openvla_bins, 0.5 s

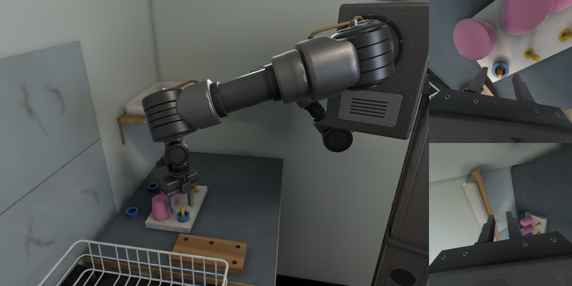R 101 -190 1203, -83 39 41, 51 81 27, 25. L -106 206 1002, 3 90 44, 82 -27 50, 54. Base. Camera 1531, -3 -90 -44

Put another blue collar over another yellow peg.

128 128 128 128 128 128 58 93 82 116 139 117 131 126 128 128 128
